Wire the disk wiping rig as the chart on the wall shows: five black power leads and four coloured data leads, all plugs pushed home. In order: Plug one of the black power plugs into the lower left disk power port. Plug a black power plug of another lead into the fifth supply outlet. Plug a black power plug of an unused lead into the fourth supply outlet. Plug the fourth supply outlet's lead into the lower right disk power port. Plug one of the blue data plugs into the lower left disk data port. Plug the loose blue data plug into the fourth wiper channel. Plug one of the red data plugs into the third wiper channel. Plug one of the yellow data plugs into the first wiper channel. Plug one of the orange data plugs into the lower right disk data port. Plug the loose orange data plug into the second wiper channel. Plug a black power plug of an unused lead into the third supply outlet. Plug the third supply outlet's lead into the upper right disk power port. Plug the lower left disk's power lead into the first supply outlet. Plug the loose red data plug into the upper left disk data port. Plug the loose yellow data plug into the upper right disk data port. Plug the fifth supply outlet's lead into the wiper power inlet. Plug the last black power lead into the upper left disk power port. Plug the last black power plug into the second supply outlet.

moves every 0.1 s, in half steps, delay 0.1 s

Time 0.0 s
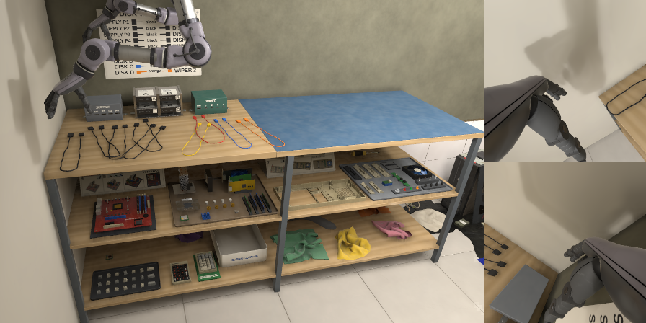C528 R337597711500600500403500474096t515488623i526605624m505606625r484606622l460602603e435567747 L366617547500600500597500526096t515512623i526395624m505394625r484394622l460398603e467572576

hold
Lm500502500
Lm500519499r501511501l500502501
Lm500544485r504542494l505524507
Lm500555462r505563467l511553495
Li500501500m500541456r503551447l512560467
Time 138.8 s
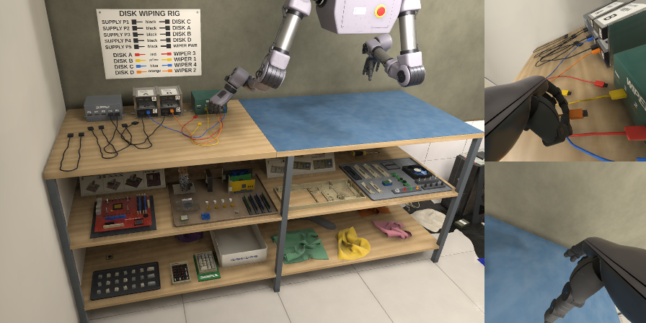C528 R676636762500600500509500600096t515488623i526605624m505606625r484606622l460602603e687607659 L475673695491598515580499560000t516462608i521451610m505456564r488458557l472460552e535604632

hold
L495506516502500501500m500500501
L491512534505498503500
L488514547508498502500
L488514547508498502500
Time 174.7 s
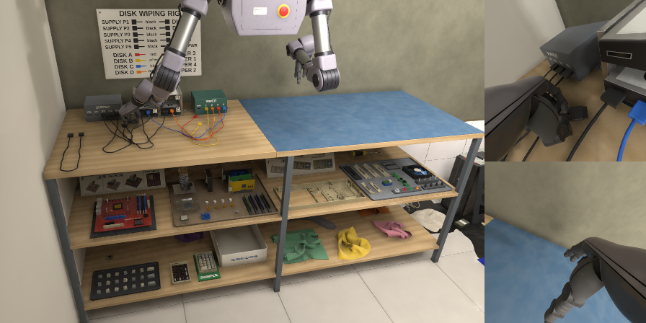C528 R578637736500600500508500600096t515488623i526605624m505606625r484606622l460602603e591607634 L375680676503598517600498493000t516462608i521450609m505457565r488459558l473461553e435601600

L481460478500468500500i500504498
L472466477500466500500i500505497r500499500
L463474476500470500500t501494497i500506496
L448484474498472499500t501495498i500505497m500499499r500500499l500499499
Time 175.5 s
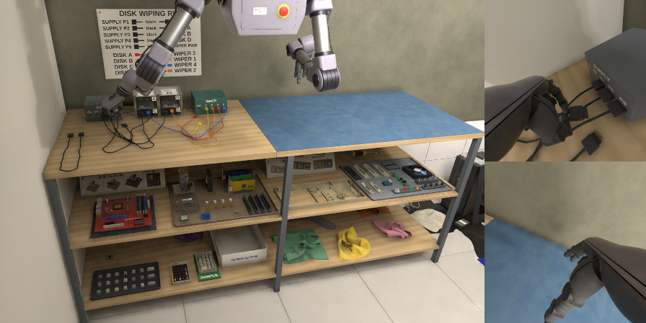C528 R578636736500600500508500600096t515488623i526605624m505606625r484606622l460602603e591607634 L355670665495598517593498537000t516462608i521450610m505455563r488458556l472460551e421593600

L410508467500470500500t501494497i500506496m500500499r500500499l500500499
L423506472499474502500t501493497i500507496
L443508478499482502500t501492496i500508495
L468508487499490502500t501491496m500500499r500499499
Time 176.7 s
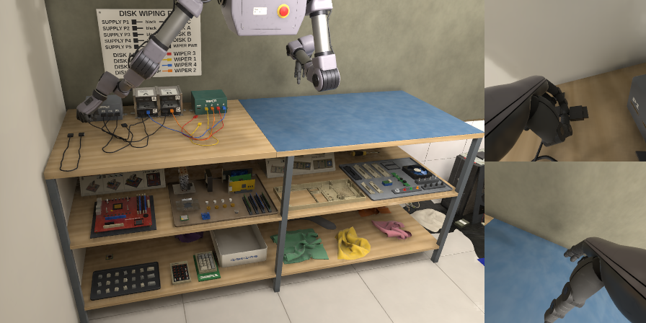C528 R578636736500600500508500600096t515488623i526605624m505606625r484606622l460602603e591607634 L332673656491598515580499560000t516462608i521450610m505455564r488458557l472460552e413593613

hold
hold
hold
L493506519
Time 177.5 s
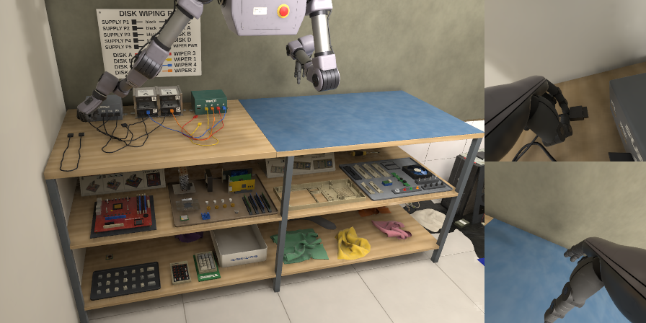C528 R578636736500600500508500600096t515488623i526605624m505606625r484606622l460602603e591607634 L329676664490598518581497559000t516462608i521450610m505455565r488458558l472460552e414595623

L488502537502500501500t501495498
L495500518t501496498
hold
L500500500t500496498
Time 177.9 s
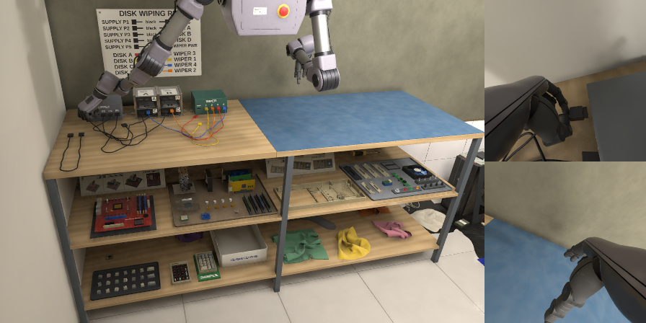C528 R578636736500600500508500600096t515488623i526605624m505606625r484606622l460602603e591607634 L327676671490598518581497559000t516462608i521450610m505455565r488458558l472460552e414596633

hold
hold
hold
hold
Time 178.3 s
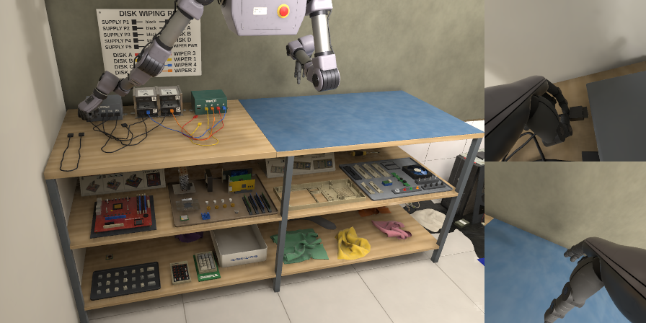C528 R578636736500600500508500600096t515488623i526605624m505606625r484606622l460602603e591607634 L327676671490598518581497559000t516462608i521450610m505455565r488458558l472460552e414596634

hold
L498500499
hold
L498498499
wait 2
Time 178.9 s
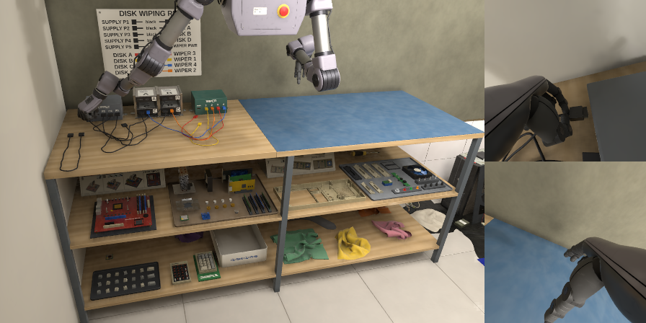C528 R578636736500600500508500600096t515488623i526605624m505606625r484606622l460602603e591607634 L327676670490598518581497559000t516462608i521450610m505455565r488458558l472460552e414596633

hold
L500500500497500508500
L501500503497500517500
L503502502495502518500
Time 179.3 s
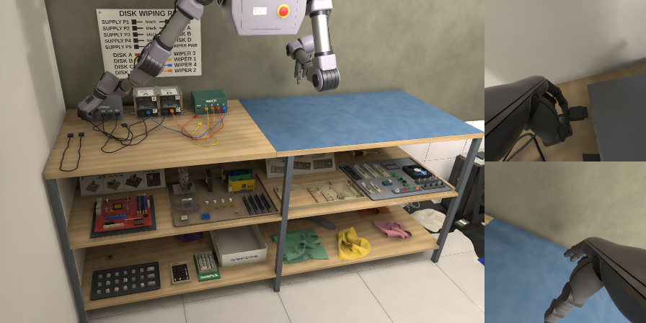C528 R578637736500600500508500600096t515488623i526605624m505606625r484606622l460602603e591607634 L326676670486598517581501559000t516462608i521450610m505455565r488458558l472460552e415596633

L503502502497502517500
L500502504497500512500
L498500511
L496500514
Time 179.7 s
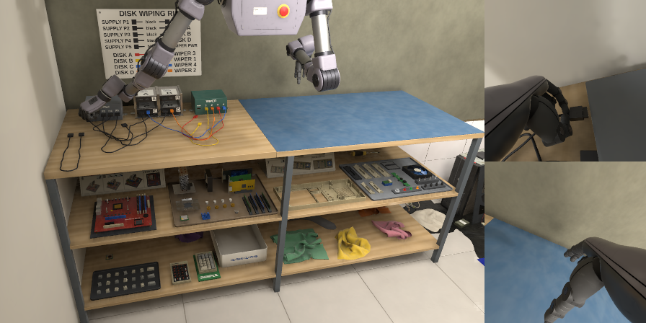C528 R579637736500600500508500600096t515488623i526605624m505606625r484606622l460602603e591607634 L326676671476596515580511558000t516462608i521450610m505455565r488458558l472460552e418598634

L497500512
L497498512
L498496515
L496496521t501495498
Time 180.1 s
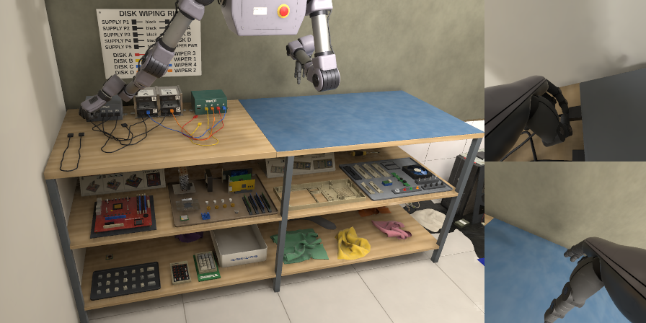C528 R579637736500600500507500600096t515488623i526605624m505606625r484606622l460602603e591607634 L326676673476596514580511559000t515462608i521450610m505455565r488458558l472460552e418598637

L495496523t501494498i500506497m500500499r500500499
L496494521t501493497i499507496l500500499
Lm500500498r500499499
Lt501492496i499509495r500499499
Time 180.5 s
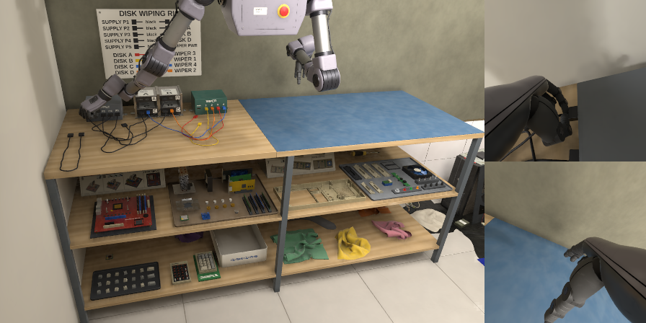C528 R579637735500600500507500600096t515488623i526605624m505606625r484606622l460602603e591607634 L326676674476596514580511559000t515462608i521450610m505455564r488458557l472460552e418598640

L497494519i499509494
L496494521
L496492526
L494492532
hold
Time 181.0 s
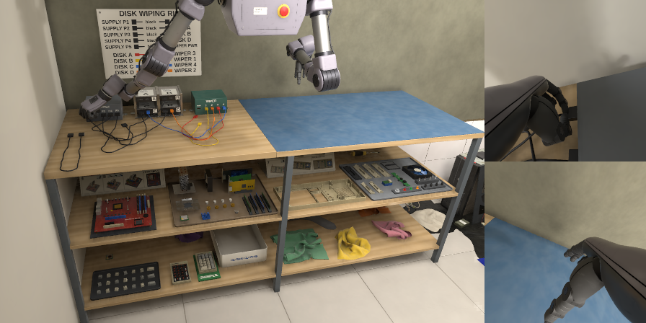C528 R579637735500600500507500600096t515488623i526605624m505606625r484606622l460602603e591607634 L326676674476596514580511559000t515461608i521450610m505455563r488457556l472460551e418598640

hold
L497496512
L498498503
L499498497
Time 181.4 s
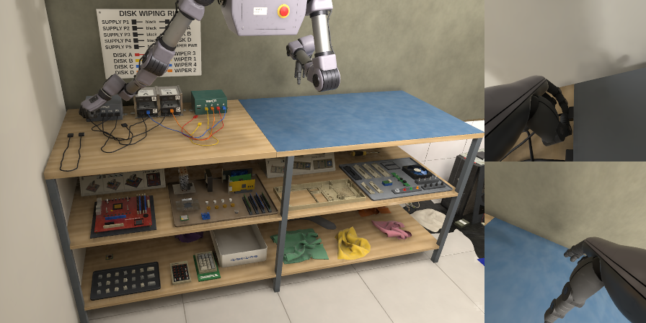C528 R579637736500600500508500600096t515488623i526605624m505606625r484606622l460602603e591607634 L326676675476596514580511559000t515461608i521450610m505455563r488457556l472460551e418598641

L500500493t501492496
L502500494
Lt501494497i500506496
L500500496t501495498i500505497
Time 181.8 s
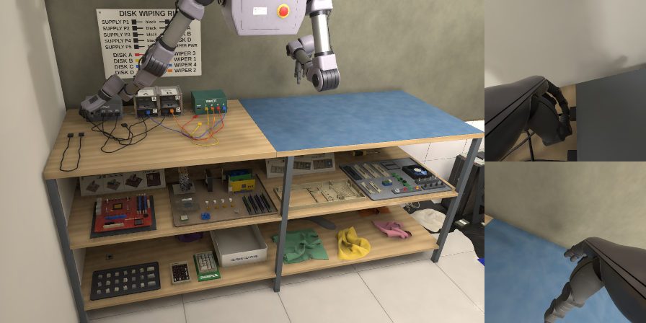C528 R579636736500600500508500600096t515488623i526605624m505606625r484606622l460602603e591607634 L326676675476596515580511558000t515461608i521450609m505455563r488457556l472460551e418598639

Lt501494497i500506496
hold
Lt501497498i500502498m500500502r500501502l500500501
Lt500502499i500495499m500500506r500501505l500501504
Lt500506500i501490500m500503509r500503507l500500506
Lt500506500i501490500m500501508r500502507l501502506
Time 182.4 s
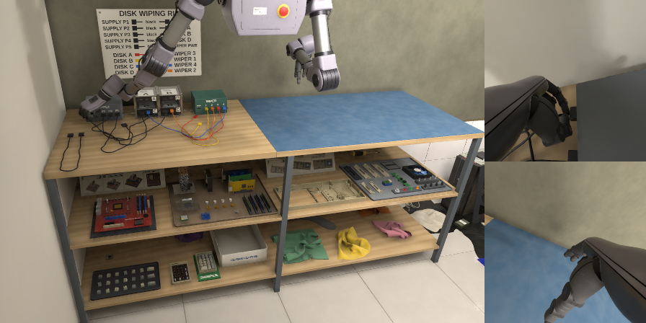C528 R578636736500600500508500600096t515488623i526605624m505606625r484606622l460602603e591607634 L326676674476596515580511558000t516463608i521447609m505456567r488458559l473461554e418598639

Lt500505500m500500506r500501505l500501504
Lt500502500i500498500r500500503l500501503
hold
L501498498t500499500
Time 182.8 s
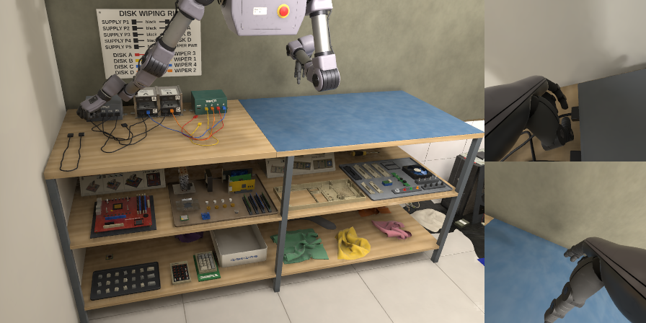C528 R578637736500600500507500600096t515488623i526605624m505606625r484606622l460602603e591607634 L326676674476596515580511559006t515469608i522439609m505456574r489460565l473462559e418598638

L501482491
L502468485500502500500
L504472479499514497500
L505486477499526494500
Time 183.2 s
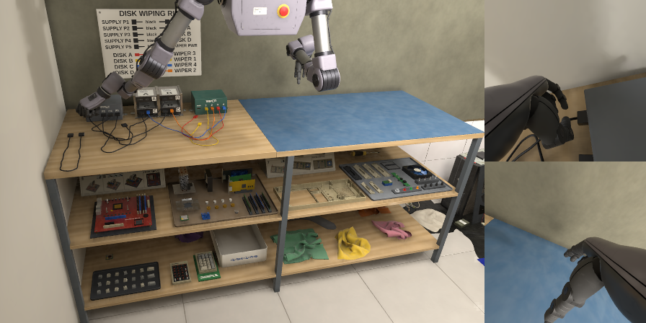C528 R578637736500600500508500600096t515488623i526605624m505606625r484606622l460602603e591607634 L326672672476596515581511557005t516468608i522439609m505456574r489460566l473462560e417598632

L506494475498532492500
L506498475498536492500
L504500474496538491500
L505500473496536491500
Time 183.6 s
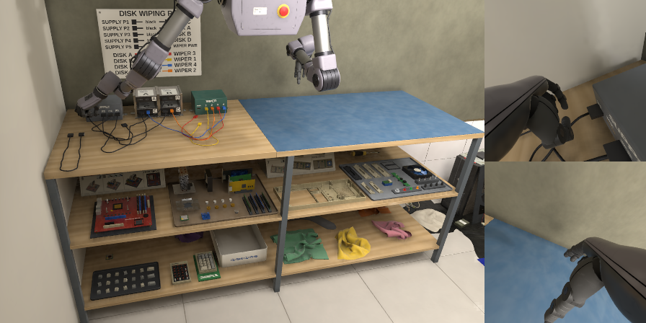C528 R578636736500600500507500600096t515488623i526605624m505606625r484606622l460602603e591607634 L328671666486597518593507535005t516468608i522439609m505456574r489460566l473462560e415594617

L504498474498536492500
L505500473498538492500
L504500474498536492500
L503498476498532492500
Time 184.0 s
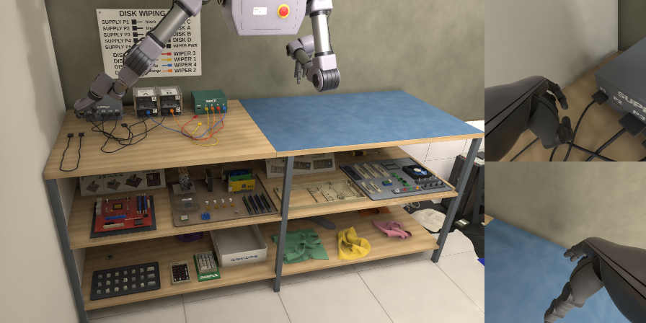C528 R578637736500600500507500600096t515488623i526605624m505606625r484606622l460602603e591607634 L329671660497598518600502508005t516468608i522439609m505456574r489460566l473462560e411588606

L501498487499520494500
hold
hold
hold
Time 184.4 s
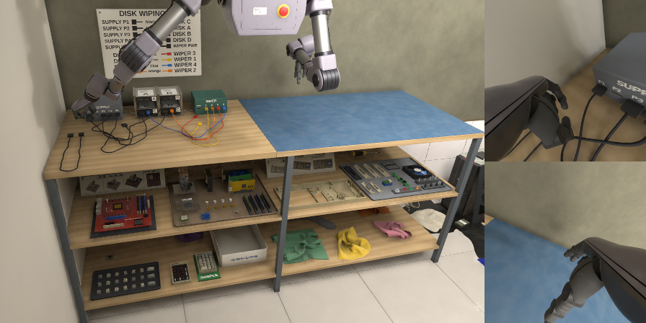C528 R578636736500600500508500600096t515488623i526605624m505606625r484606622l460602603e591607634 L330671658502598517600499495005t516468608i522439609m505456574r489460566l473462560e409584602

B500499500
B500492500
B500479499
B500464499
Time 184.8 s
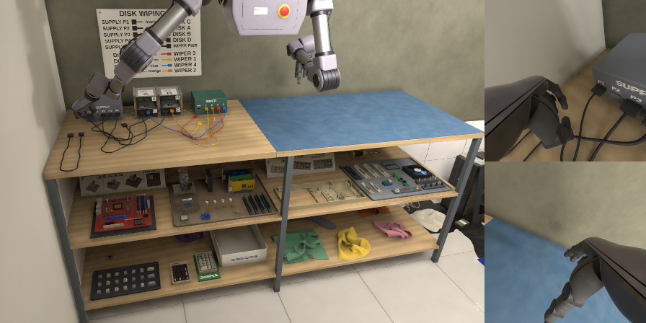C528 R579637736500600500508500600096t515488623i526605624m505606625r484606622l460602603e592607634 L330670658502598517600499496005t516468608i522439609m505456574r489460566l473462560e410584602

B500453498
B500445498
B500442498
B500443498
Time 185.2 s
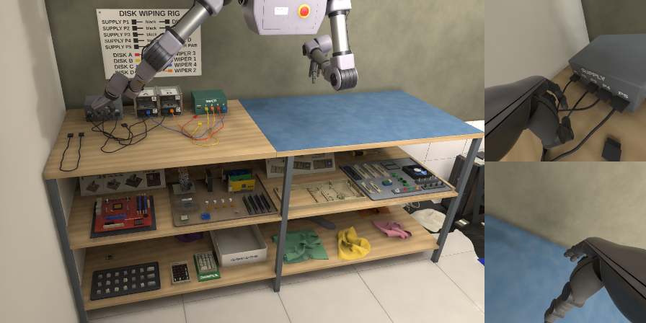C528 R602637742500600500508500600096t515488623i526605624m505606625r484606622l460602603e611607639 L353671666502598517600498495005t516468608i522439609m505456574r489460566l473462560e428584608

B501448498
B501456499
B500469499
B500482500
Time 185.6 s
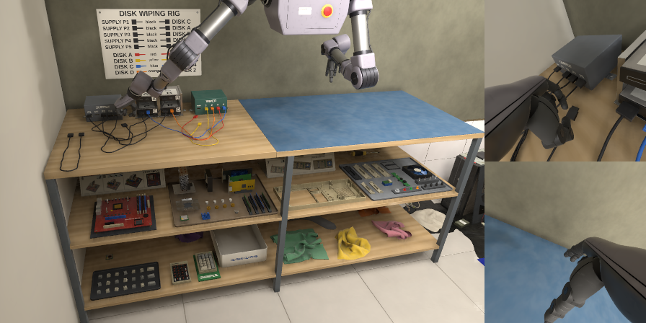C528 R623636748500600500509500600096t515488623i526605624m505606625r484606622l460602603e633607645 L374671673502598517600498495005t516468608i522439609m505456574r489460566l473462560e450584615

hold
hold
hold
hold
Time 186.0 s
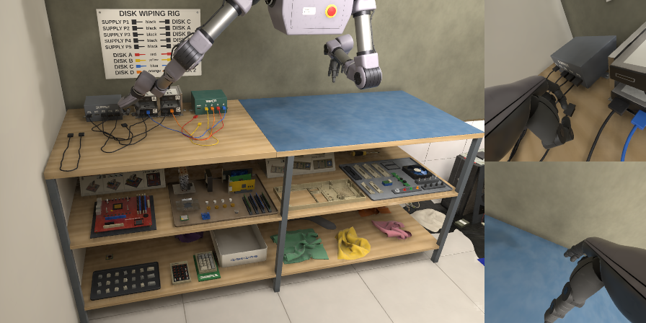C528 R625637748500600500509500600096t515488623i526605624m505606625r484606622l460602603e637607646 L376670673502599517600499495005t516468608i522439609m505456574r489460566l473462560e454584616

hold
hold
L517488506
L538474514
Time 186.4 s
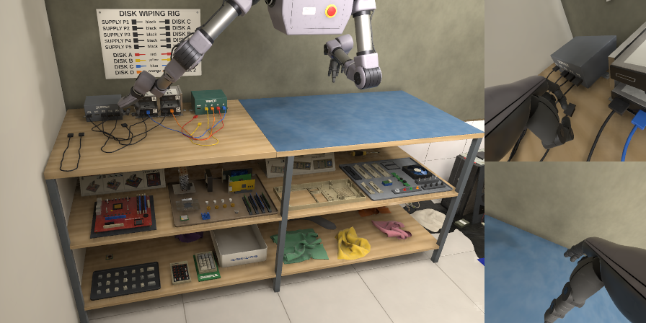C528 R625637748500600500509500600096t515488623i526605624m505606625r484606622l460602603e637607646 L376670673502598517600498495005t516468608i522439609m505456574r489460566l473462560e454584616

L557462519
L570458524
L581460529
L589466531
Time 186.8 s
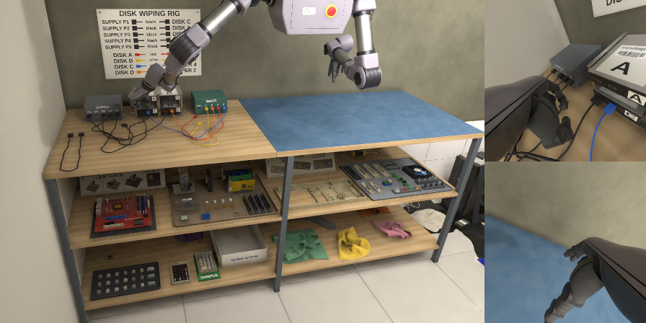C528 R625637748500600500509500600096t515488623i526605624m505606625r484606622l460602603e637607646 L390662678502599517600499495005t516468608i522439609m505456574r489460566l473462560e453577607

L592474534
L595482533
L597490534
L597496534
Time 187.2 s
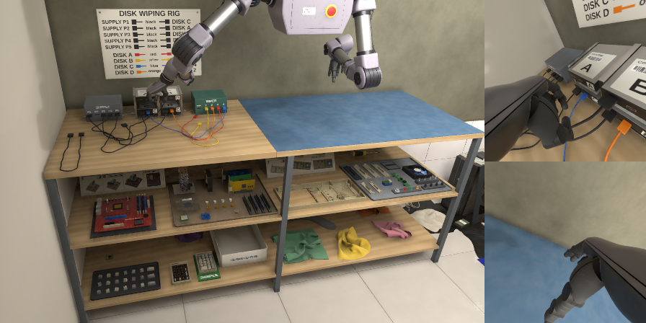C528 R625637748500600500509500600096t515488623i526605624m505606625r484606622l460602603e637607646 L410657685502599517600499495005t516468608i522439609m505456574r489460566l473462560e456576602

L590506532
L586518532
L579538528
L570558524
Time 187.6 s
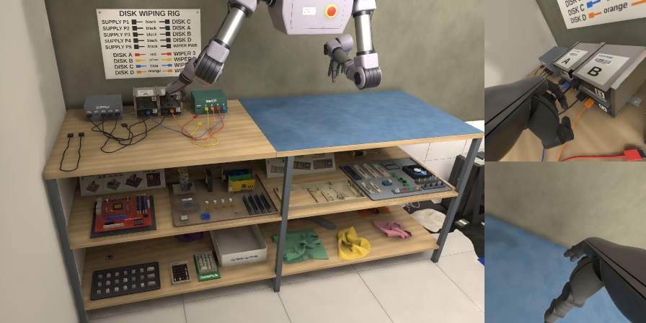C528 R625636748500600500509500600096t515488623i526605624m505606625r484606622l460602603e637607646 L429659692502598517600499495005t516468608i522439609m505456574r489460566l473462560e475593604

L562566522
L556564520
L543550515
L530536509
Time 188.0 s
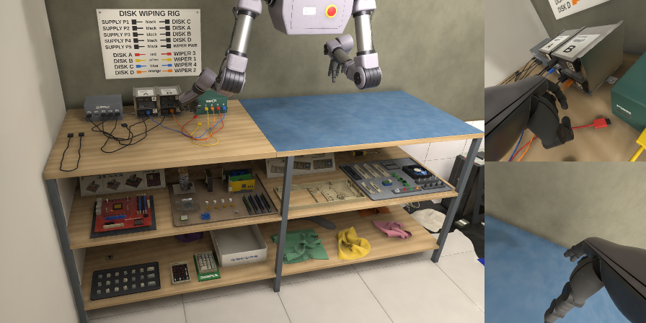C528 R625636748500600500509500600096t515488623i526605624m505606625r484606622l460602603e637607646 L441671696502599517600499495005t516468608i522439609m505456574r489460566l473462560e496605612

L516520505
hold
hold
hold
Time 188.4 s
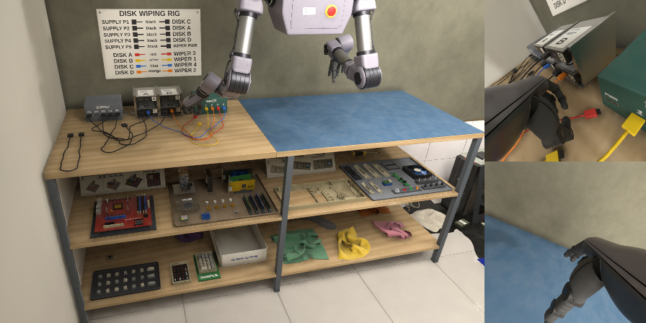C528 R625636748500600500509500600096t515488623i526605624m505606625r484606622l460602603e637607646 L446676697502599517600499495005t516468608i522439609m505456574r489460566l473462560e501607615

hold
L502504520500504500500
L506510536500508500500
L504522531
L502530513
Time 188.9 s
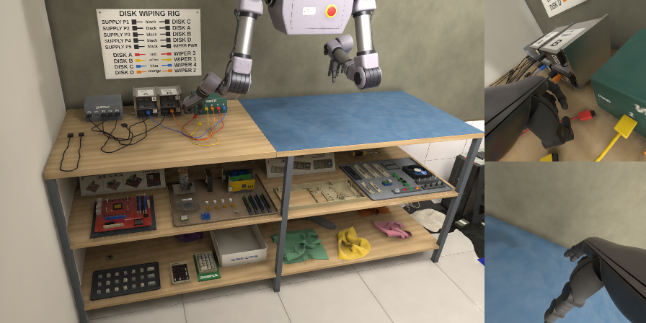C528 R625637748500600500509500600096t515488623i526605624m505606625r484606622l460602603e637607646 L446677701503598517600499492005t516468608i522439609m505456574r489460566l473462560e502608618

L501530503
L502526501
L500514500
hold
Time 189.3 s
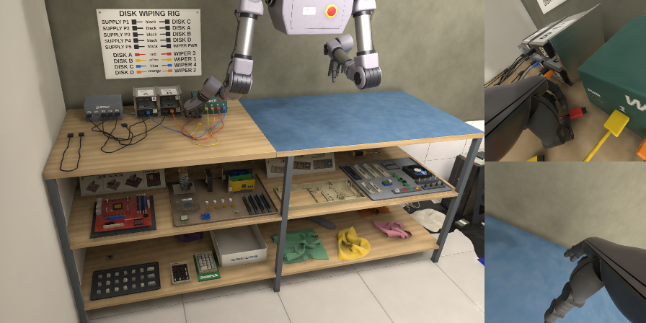C528 R625636748500600500509500600096t515488623i526605624m505606625r484606622l460602603e637607646 L446683703503599517600498491005t516468608i522439609m505456574r489460566l473462560e503610622

hold
L500500500
Lt500499500i500501500
Lt500496500i500505500
hold
Lt500496500i500505500
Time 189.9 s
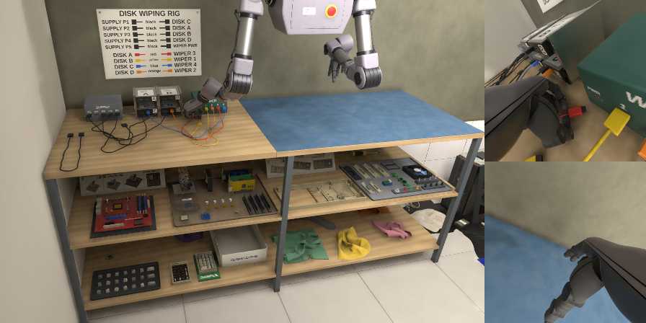C528 R625637748500600500509500600096t515488623i526605624m505606625r484606622l460602603e637607646 L446684703503598517600499491003t516467608i522441609m505456574r489460566l473462560e503610623

Lt500497500i500505500
Lt500497500i500505500
Lt500497500i500505500
Lt500496500i500505499
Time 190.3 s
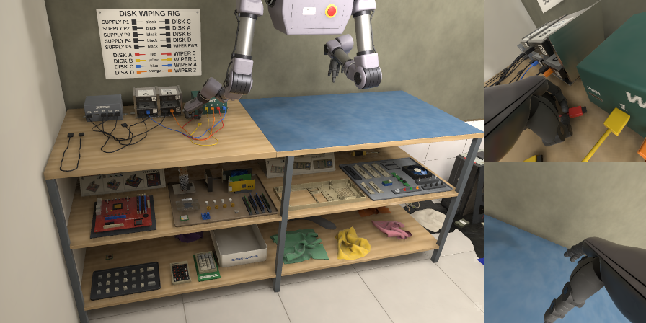C528 R625636748500600500509500600096t515488623i526605624m505606625r484606622l460602603e637607646 L446684703503598517600499491000t516462608i521447610m505456574r489460566l473462560e503610622

Li500505499
Lt500495500i500505498
Lt500498499i500502498
Lt501495497i500505496m500500498r500500498l500500498
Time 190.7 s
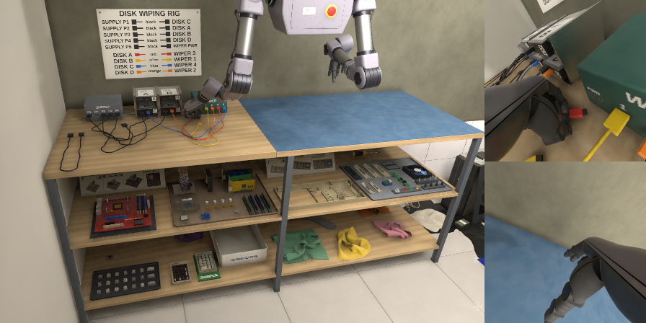C528 R625637748500600500509500600096t515488623i526605624m505606625r484606622l460602603e637607646 L446684703503598517600499491000t516461609i521450610m505456574r489460566l473462560e503610622

Lt501492495i499509494m500500497r500500497
Lt501491495m500500497l500500497
Lt501494497i500507496m500500497r500500497
Lt500496498i500504497m500500497r500500497l500500498
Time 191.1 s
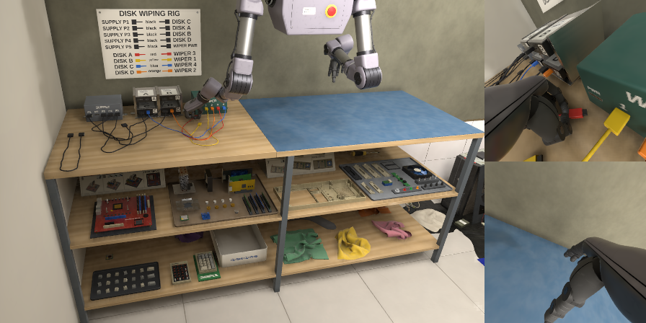C528 R625637748500600500509500600096t515488623i526605624m505606625r484606622l460602603e637607646 L446684703503599517600499491000t516461608i521450610m505456572r489460564l473462558e503610622

Lm500500497l500500498
Lm500500497r500500497l500500498
Lm500500497r500499498l500500498
L501498498m500500497r500499498l500499498
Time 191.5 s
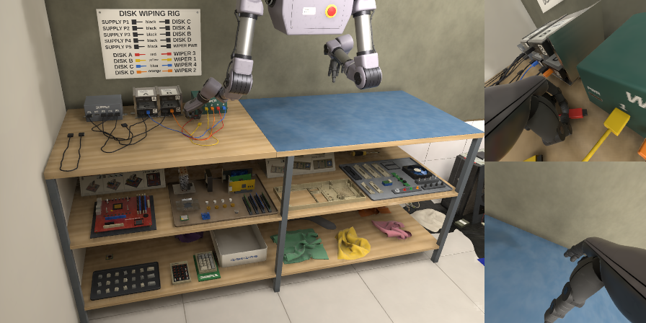C528 R625636748500600500509500600096t515488623i526605624m505606625r484606622l460602603e637607646 L446684703503598517600499491000t516461608i521450610m505456568r489460560l473462555e503610622

L503488492r500499499
L503478483r500499499
L500472477500494500500
L497472475500486500500
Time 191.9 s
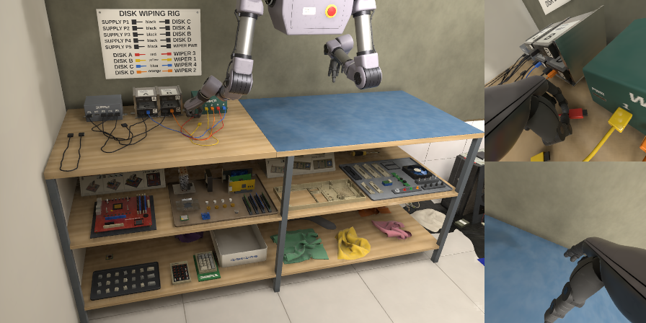C528 R625636748500600500509500600096t515488623i526605624m505606625r484606622l460602603e637607646 L447681701503598517600499491000t516461608i521450610m505456565r488458558l473461553e503609620

L493472477500476500500
L488472478500468500500
L485474479500466500500t501495498i500505497l500499499
L485474479500466500500t501494497i500506496m500499499r500500499
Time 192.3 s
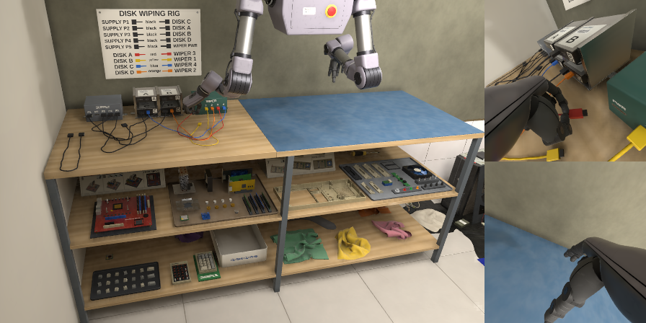C528 R625636748500600500509500600096t515488623i526605624m505606625r484606622l460602603e637607646 L445674695499598518599498511000t516461608i521450610m505456565r488458558l473461553e502608616

L482476480498464499500t501493497i500507496m500499498l500499498
L478474479498464499500t501492496i500508495r500499498
L470472477499468502500
L462470470499472502500m500500499
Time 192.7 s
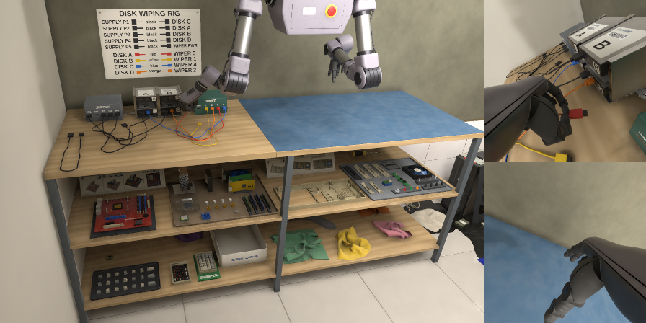C528 R625636748500600500509500600096t515488623i526605624m505606625r484606622l460602603e637607646 L440669691495598517593498537000t516461608i521450610m505455563r488457556l472460551e499607617

L449466464498470499500t500495498i499505497
L438462459498466499500t500496498m500500501r500500501
L433464461500464500500t500495498l500500501
L432470462500468500500t501494497i500506496
